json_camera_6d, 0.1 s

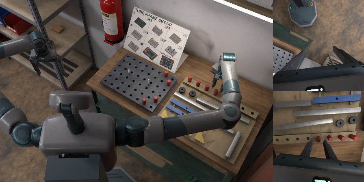R 483 -18 1707, 2 57 82, -68 -59 43, 44. L -484 -106 1627, 2 57 82, -100 3 1, 128. Base. Camera 1510, -2 -56 -82
{"right": {"position": [0.483, -0.018, 1.707], "rotation": [-0.728, 0.574, -0.374, -0.685, -0.590, 0.427], "gripper": 0.044}, "left": {"position": [-0.484, -0.106, 1.627], "rotation": [0.018, 0.824, -0.567, -1.000, 0.026, 0.007], "gripper": 0.128}, "base": [0.000, 0.000, 0.000]}

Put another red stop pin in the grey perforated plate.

{"right": {"position": [0.483, -0.015, 1.710], "rotation": [-0.728, 0.574, -0.374, -0.685, -0.591, 0.427], "gripper": 0.044}, "left": {"position": [-0.484, -0.106, 1.627], "rotation": [0.018, 0.824, -0.566, -1.000, 0.027, 0.008], "gripper": 0.128}, "base": [0.000, 0.000, 0.000]}
